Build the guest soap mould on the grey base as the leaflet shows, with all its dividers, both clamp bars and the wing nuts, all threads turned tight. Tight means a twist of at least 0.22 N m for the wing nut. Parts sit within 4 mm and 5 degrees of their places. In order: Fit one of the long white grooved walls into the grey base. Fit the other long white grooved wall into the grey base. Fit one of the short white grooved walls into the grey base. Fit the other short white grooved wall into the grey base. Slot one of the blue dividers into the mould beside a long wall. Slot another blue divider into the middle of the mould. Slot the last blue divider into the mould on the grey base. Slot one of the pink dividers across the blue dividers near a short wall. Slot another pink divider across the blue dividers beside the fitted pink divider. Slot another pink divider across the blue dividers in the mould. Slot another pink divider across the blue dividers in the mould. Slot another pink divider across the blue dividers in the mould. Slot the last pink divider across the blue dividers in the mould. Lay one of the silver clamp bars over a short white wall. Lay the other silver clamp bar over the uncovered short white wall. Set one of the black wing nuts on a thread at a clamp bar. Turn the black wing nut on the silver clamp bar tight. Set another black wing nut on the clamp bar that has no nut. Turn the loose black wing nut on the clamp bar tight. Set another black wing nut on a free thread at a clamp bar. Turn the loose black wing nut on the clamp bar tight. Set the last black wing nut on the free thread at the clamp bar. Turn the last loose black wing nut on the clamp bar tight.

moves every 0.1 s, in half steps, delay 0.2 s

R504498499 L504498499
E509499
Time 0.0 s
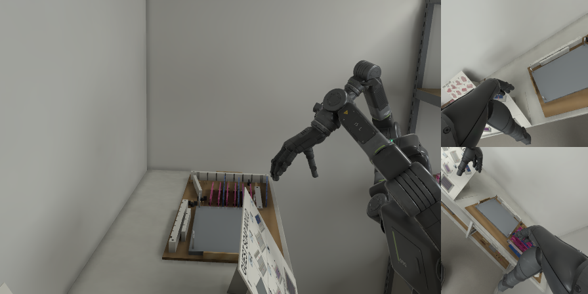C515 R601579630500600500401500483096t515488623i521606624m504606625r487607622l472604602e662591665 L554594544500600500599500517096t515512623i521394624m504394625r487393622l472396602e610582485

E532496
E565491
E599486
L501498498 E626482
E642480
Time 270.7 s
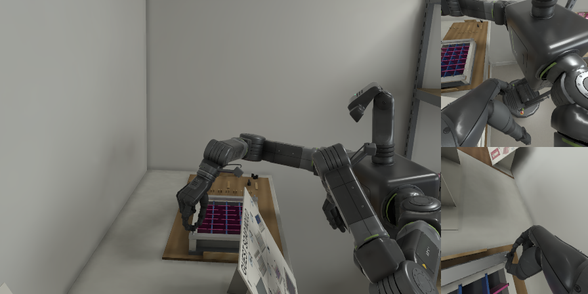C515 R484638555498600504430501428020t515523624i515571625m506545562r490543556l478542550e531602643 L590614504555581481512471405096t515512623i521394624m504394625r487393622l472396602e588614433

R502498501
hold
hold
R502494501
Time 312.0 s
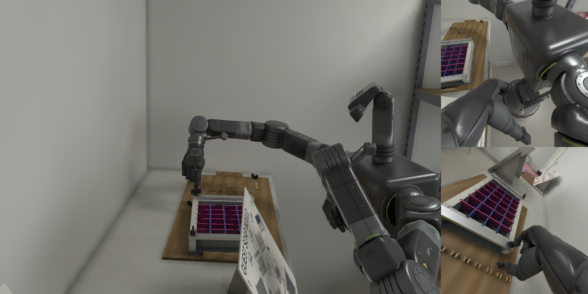C515 R483639643500600499490499400026t515521624i514580626m507544574r490540566l479539560e556597678 L590614504555581481512470405096t515512623i521394624m504394625r487393622l472396602e588614433

R545498498i501489500
R543498482i501490499
R533498470i501492499
R516500460501496498500
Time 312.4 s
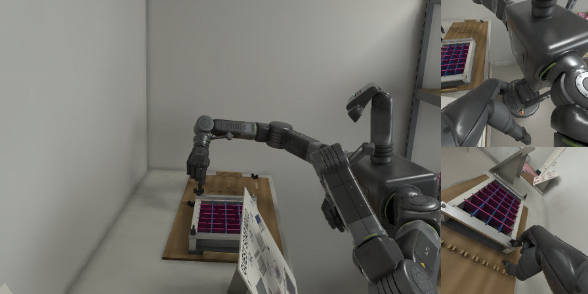C515 R488639645499600499489499401023t515521624i514574626m507544574r490540566l479539560e562598682 L589614505555581481512470405096t515512623i521394624m504394625r487393622l472396602e588614433

R503500458i500502500
R492498461i500507501
R481498468i499514503
R473496478i498519504
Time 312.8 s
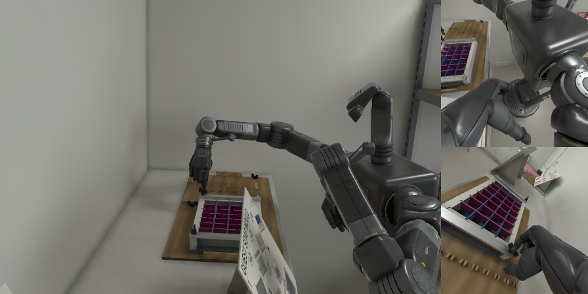C515 R489639639500600500489500401014t515521624i516557622m507544574r490540566l479539560e562598682 L589614505555581481512470405096t515512623i521394624m504394625r487393622l472396602e588614433

R469498492i498522504
R471498514i500505500
R481500528i500497500
R493498535
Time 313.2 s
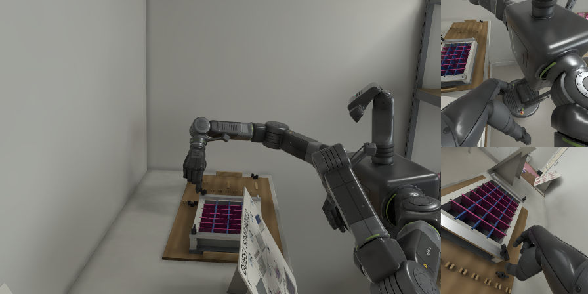C515 R483639637501600500490500400024t515521624i515577626m507544574r490540566l479539560e557598678 L590614504555581482512471405096t515512623i521394624m504394625r487393622l472396602e589614433

R507496535e506496507
R520496530e519496516
R530498519
R535498507
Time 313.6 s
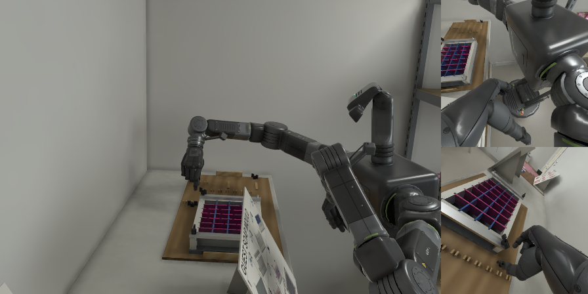C515 R483639644501600500490500400023t515521624i515573626m507544574r490540566l479539560e556598678 L590614505555581481512470405096t515512623i521394624m504394625r487393622l472396602e588614433

R538498494
R535498482500498500500
R529496469i501500500
R516496460i501503500
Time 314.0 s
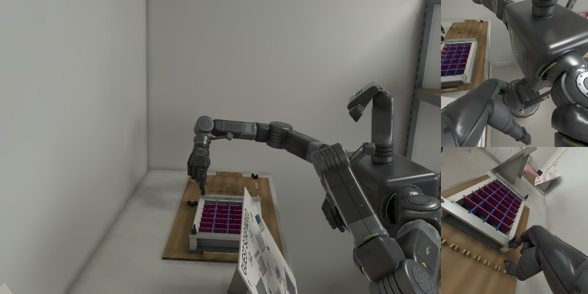C515 R488639645500600500490500401021t515521624i514571625m507544574r490540566l479539560e562598682 L589614505555581481512470405096t515512623i521394624m504394625r487393622l472396602e588614433

R503498456i501505500
R491498459i500509501
R480496466i500515503
R473494476i499521504
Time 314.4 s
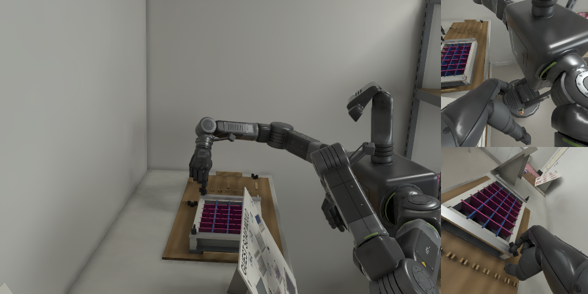C515 R489640640500600500490500401016t515521624i516559622m507544574r490540566l479539560e563599683 L589614505555581481512470405096t515512623i521394624m504394625r487393622l472396602e589614433

R468496488i498525504
R470500510i499507501
R479498529i499496500e486492487
R493498537i500493500
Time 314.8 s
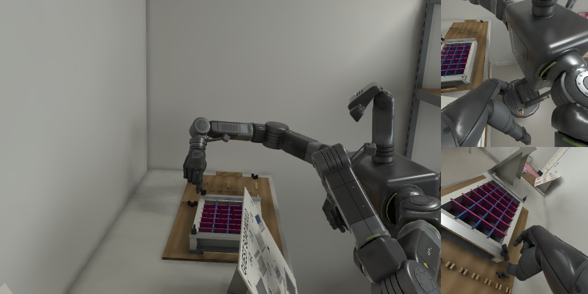C515 R484639636500600500491500400026t515521624i515580626m507544574r490540566l479539560e557598678 L590614504555581482512471405096t515512623i521394624m504394625r487393622l472396602e589614433

R507496535i500495499
R520498528
R528498519i500499500
R534498510500498500500
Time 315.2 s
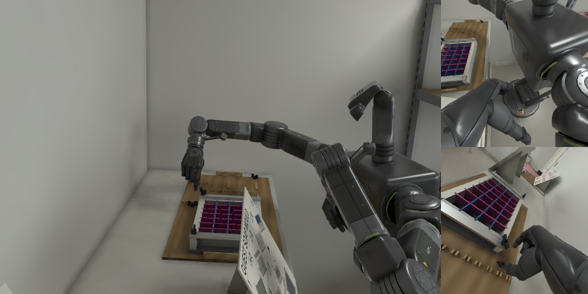C515 R483639643500600500491500400023t515521624i515573625m507544574r490540566l479539560e556597678 L590614505555581481512470405096t515512623i521394624m504394625r487393622l472396602e589613433

R536498496
R535498482
R529496467i501501500
R516496460
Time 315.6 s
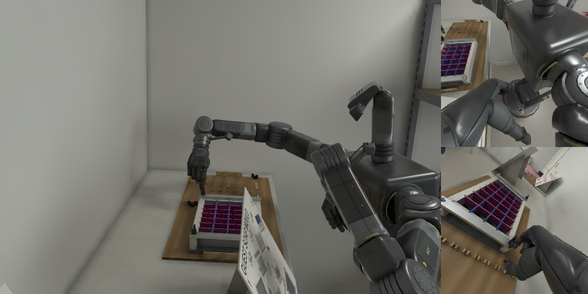C515 R488640645500600500491500400021t515521624i514571625m507544574r490540566l479539560e561598682 L589614505555581481512470405096t515512623i521394624m504394625r487393622l472396602e589614433

R503498456i500506501
R491498459i500510502
R480498466i500515503
R471496477i499522504
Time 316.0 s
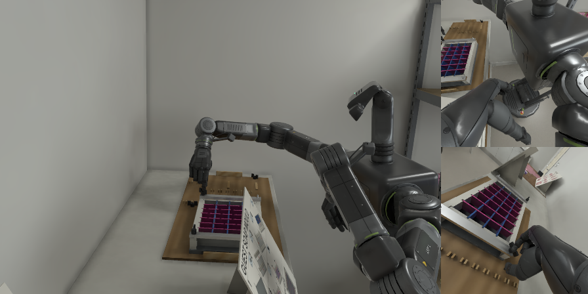C515 R489640640500600500491500400016t515521624i516559623m507544574r490540566l479539560e562599683 L589614505555581481512470405096t515512623i521394624m504394625r487393622l472396602e589614433

R466498489500498500500i498526504
R472502510i499511500e478492481
R480498526i499496499
R493496535i500492499
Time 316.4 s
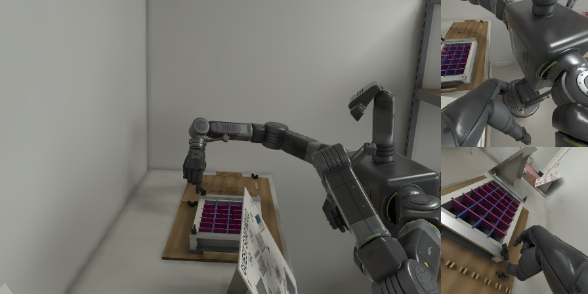C515 R483640637501600500492500400026t515521624i515581626m507544574r490540566l479539560e555598677 L590614504555581482512471405096t515512623i521394624m504394625r487393622l472396602e589614433

R505496536
R519498532
R529498521
R535496507
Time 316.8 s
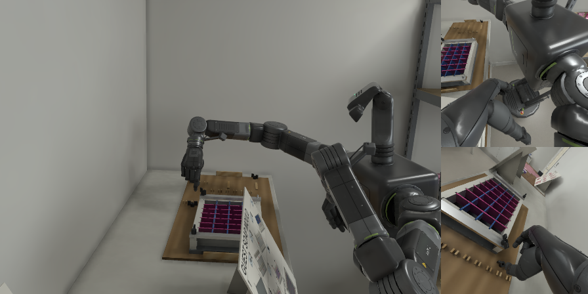C515 R482640644500600500492500400023t515521624i515573625m507544574r490540566l479539560e556597677 L590614505555581481512470405096t515512623i521394624m504394625r487393622l472396602e588614433

R538496494500498500500
R534496480
R529498467
R516498460i500503501
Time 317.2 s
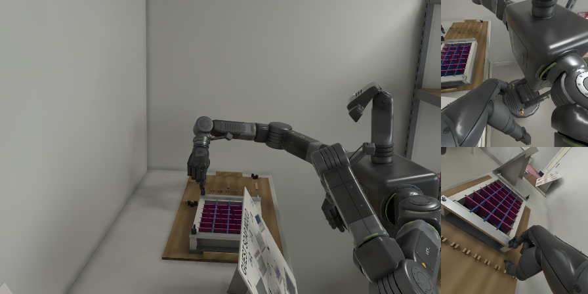C515 R488640645500600500492500400021t515521624i515571625m507544574r490540566l479539560e561599682 L589614505555581481512470405096t515512623i521394624m504394625r487393622l472396602e588614433

R503498458i500507502
R491498459i500510502
R480498466i499516503
R478498473500498500500i499522504e473488478
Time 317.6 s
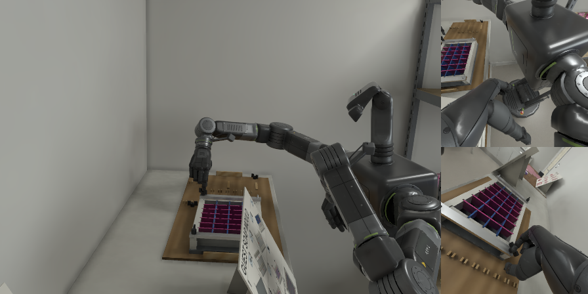C515 R489640640500600500492500400016t515521624i516559623m507544574r490540566l479539560e562599683 L589614505555581481512470405096t515512623i521394624m504394625r487393622l472396602e588614433

Ri498526504
Ri499508500
Ri500496499
Ri500492499
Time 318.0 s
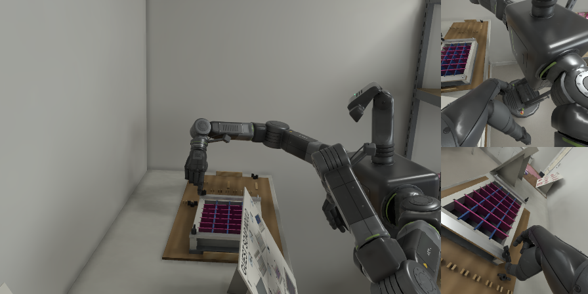C515 R486640635501600500493500400027t515521624i515580626m507544574r490540566l479539560e558597679 L590614504555581482512471405096t515512623i521394624m504394625r487393622l472396602e589614433

R502496499
hold
hold
R501496498
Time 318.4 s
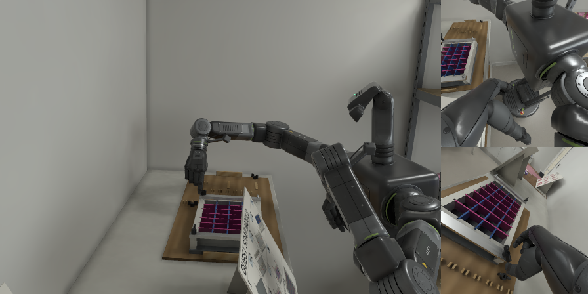C515 R486640636500600500493500400023t515521624i515573625m507544574r490540566l479539560e558597679 L590614505555581481512470405096t515512623i521394624m504394625r487393622l472396602e588614433

hold
hold
R503498495500488500500t500504500i500496500
R502498491500476500500
R501500487500470500500t500501500i500495500
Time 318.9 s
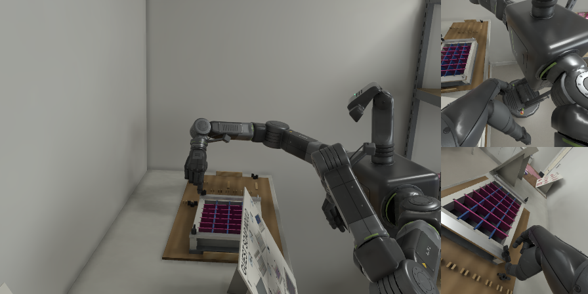C515 R486640636500600500493500400022t515521624i515573625m507544574r490540566l479539560e557597679 L590614505555581481512470405096t515512623i521394624m504394625r487393622l472396602e588614433

R501500487500472500500t500499500i500495500
R502498491500480500500t500502500i500499500
Rt501513498i501492498m500499499r500501499l500500499
Rt502528493i503479493m500500497r500500497l500500497
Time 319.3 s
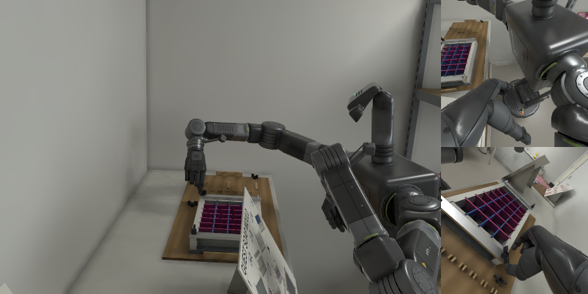C515 R485640634500600500512500401021t515520625i515567625m507544574r490540566l479539560e553597675 L589614505555581481512470405096t515512623i521394624m504394625r487393622l472396602e588614433

R503498497t504540485i505468485m500500497r500500497l501500497
Rt506539483i505475486m500500497r500500497
Rt508530487i502488494m500500497r500500497l501501498
Rt506487505i496523509m499500503r500500502l500500502
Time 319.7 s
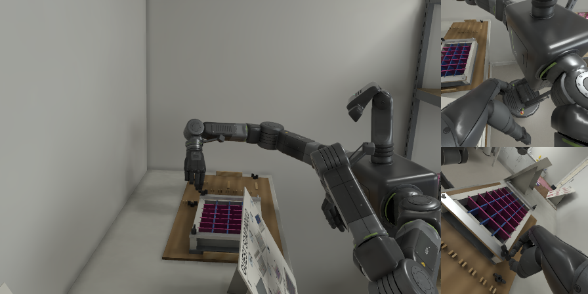C515 R484641635500600500514500401000t509535622i519545618m507544571r490540563l479539557e552597674 L589614505555581481512470405096t515512623i521394624m504394625r487393622l472396602e588614433

Rt505484506i496522509r500500502l500499503
Ri497520507
R501504504t503490502r500500502
R502504506t503491502
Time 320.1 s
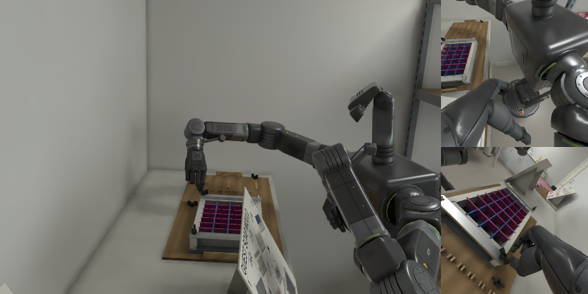C515 R485640633500600500514500401003t513535623i516563625m506544573r490540564l479539559e552597674 L590614504555581481512470405096t515512623i521394624m504394625r487393622l472396602e588614433

Rt503492502
hold
Ri499500500
Rt502497501
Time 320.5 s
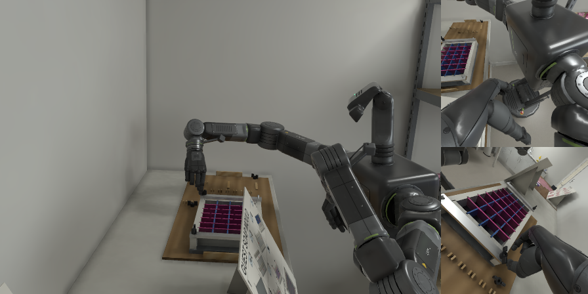C515 R485640634500600500514500401012t515528624i516565626m506544574r490540566l479539559e552597674 L590614504555581481512470405096t515512623i521394624m504394625r487393622l472396602e588614433

hold
R502498501500512500500t502499501
R504498501500538500500
R504498501501562502500t502500500
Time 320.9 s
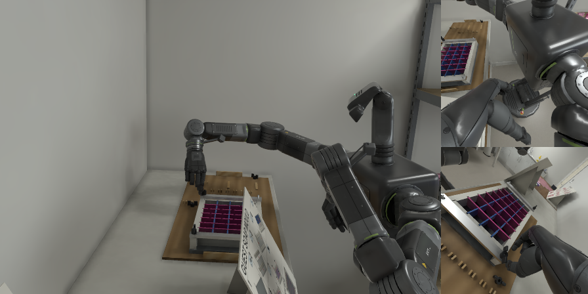C515 R485640634500600500514500401014t515526625i515565626m506544574r490540566l479539559e552597674 L590614504555581481512470405096t515512623i521394624m504394625r487393622l472396602e588614433

R504498499501576502500t502501500e559502548
R504496499500578500500t503502499
R503496497498578501500t503503499
R503496495498578501500t503504499
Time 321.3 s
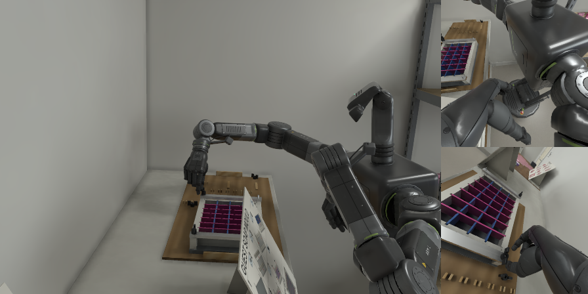C515 R485641635500600501473501404015t514525625i515565626m506544574r490540566l479539559e560598681 L590614505555581481512470405096t515512623i521394624m504394625r487393622l472396602e588614433

R502494493499578502500t503505499
R504494493501578502500t504506499
R504494491501578502500e523494510
R504494491501578502500t506508499e511490503
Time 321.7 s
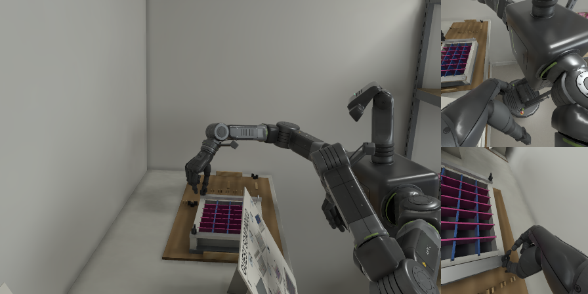C515 R485641635501600500428501430015t513525625i515565626m506544574r490540566l479539559e569599687 L590614505555581481512470405096t515512623i521394624m504394625r487393622l472396602e588614433

R501494489499578502500t507509499e499488498
R501496489499578502500t508510499e490488492
R499494490501578502500t509511498
R497496490501578502500t510512498
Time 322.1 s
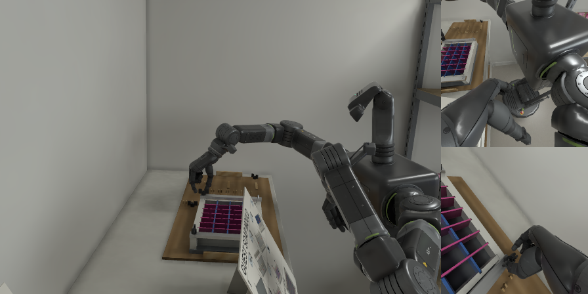C515 R486641636501600500403501475016t511524625i515565626m506544574r490540566l479539559e572598688 L590614505555581481512470405096t515512623i521394624m504394625r487393622l472396602e588614433

R497496490501578502500t510512498
R495498491500576500500t509512498
R497498495500578500500t506511497e449468458
R497496497501578502500
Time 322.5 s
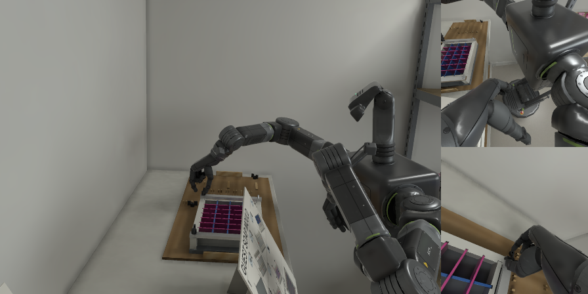C515 R486641635500600500404500527011t517529625i515565626m506544574r490540566l479539559e567595685 L590614505555581481512470405096t515512623i521394624m504394625r487393622l472396602e589614433

R499494498502578501500t501505498
R499496498502578499500t499502499
R499496498502578499500t498501500e450476443
R499496498500578500500t498500500
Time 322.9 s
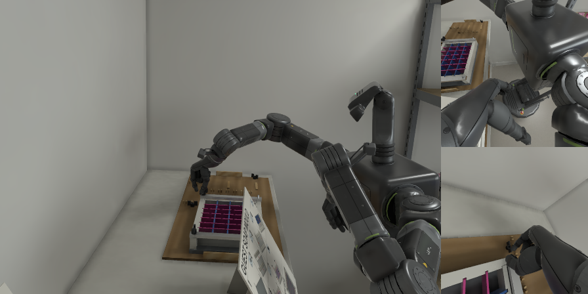C515 R486641634500600500430501571005t520535623i515565626m506544574r490540566l479539559e557590677 L590614504555581481512470405096t515512623i521394624m504394625r487393622l472396602e588614433

R499494498501578502500t498499501
R502496499502566499500t498499501e467486453
R502498499502538499500t498498501
Rt498497501
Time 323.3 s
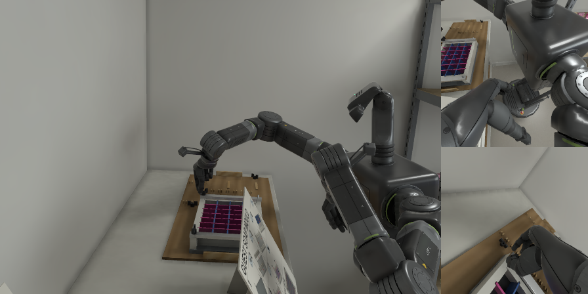C515 R485641634500600500480500598007t517533624i515565626m506544574r490540566l479539559e546586665 L589614504555581481512470405096t515512623i521394624m504394625r487393622l472396602e588614433

R504498499500502500500t499497500
hold
R502496499
R500490500
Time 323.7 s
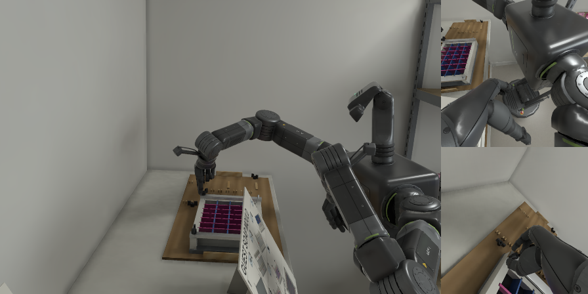C515 R486641634500600500486500599010t516530624i515565626m506544574r490540566l479539559e545585663 L590614504555581481512470405096t515512623i521394624m504394625r487393622l472396602e588614433

R500480500t500498500i500502500e505480497
R502470499t500493500i500507500
R504464501t500492500i500508500
R518474512
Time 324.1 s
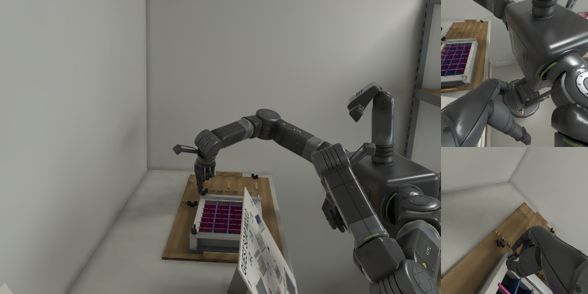C515 R485639634500600500486500599012t515528624i515566626m506544574r490540566l479539559e546584663 L590614504555581481512470405096t515512623i521394624m504394625r487393622l472396602e588614433

R532486527500498500500
R530496527500468500500
R516498514498428501500e552514563
R505498503498400501500e562522570
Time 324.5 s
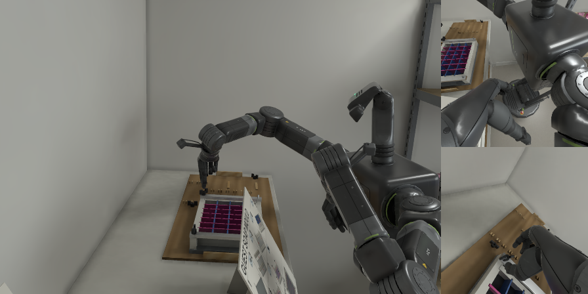C515 R489634637500600500485500599022t515521624i515573626m506544574r490540566l479539559e548582665 L590614504555581481512471405096t515512623i521394624m504394625r487393622l472396602e588614433

R502498499500394500500
R502498499501394502500
R502498499500392500500e570544562
R502498499498392501500
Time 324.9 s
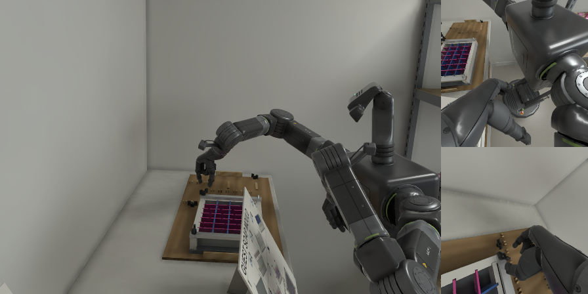C515 R490635638501600500422500562023t515521624i515574626m506544574r490540566l479539559e563588681 L590614504555581481512471405096t515512623i521394624m504394625r487393622l472396602e588614433

R502498499498392501500
R502498501498394501500
R502496499498396501500
R500498500498398501500
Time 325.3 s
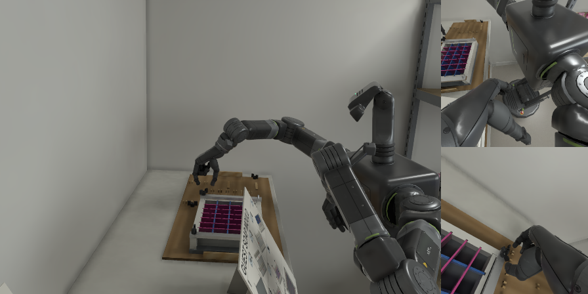C515 R490635638501600500400501503023t515521624i515574626m506544574r490540566l479539559e573595688 L590614505555581481512470405096t515512623i521394624m504394625r487393622l472396602e588614433

R500498500498398501500e497500497
R500498500498396501500
R499496498498394501500
R499498498498392501500
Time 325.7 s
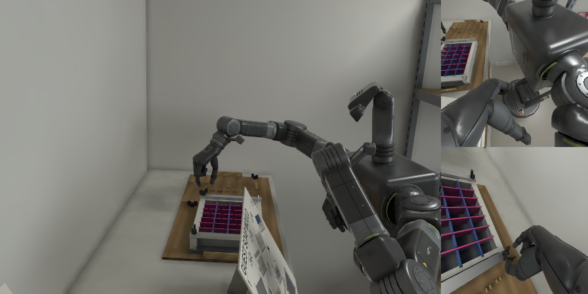C515 R490635638501600501421501438023t515521624i515574626m506544574r490540566l479539559e576598690 L590614505555581481512470405096t515512623i521394624m504394625r487393622l472396602e588614433

R501498498498392501500
R501506498499416502500e444486461
R501518498501458502500
R502526499
